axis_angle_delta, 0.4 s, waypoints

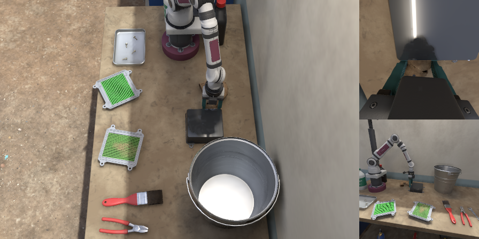R 343 119 22, 0 0 -100, -11 -99 0, 50. Camera 1143 -10 1437, -47 0 -88, 2 100 -1

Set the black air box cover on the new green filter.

position: -0.2 -4.6 5.2; rotation: 0.00 0.01 -1.00 7.6; gripper: 4.0
